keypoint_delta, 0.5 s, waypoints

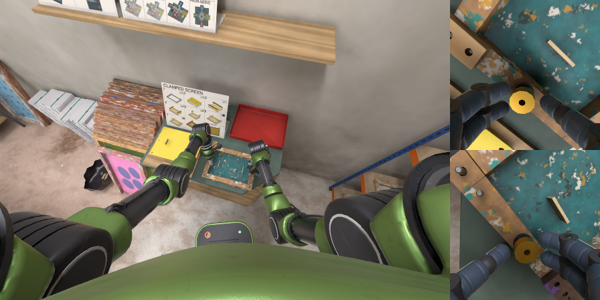R 167 927 358, -14 98 15, -67 -20 71, 31, tips 0 -24 146, 12 23 147, -12 23 147. L -95 930 432, -2 100 7, 36 7 -93, 31, tips 0 24 146, 12 -24 147, -12 -23 147. Base. Head -5 62. Camera 986, 0 88 47, 100 0 0

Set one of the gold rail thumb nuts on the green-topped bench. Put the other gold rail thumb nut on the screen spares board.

R470500496500500502609502511t500500500i500500500m500499500 L489499504457499505577499482t500500500i500500500m500500500 B500500500
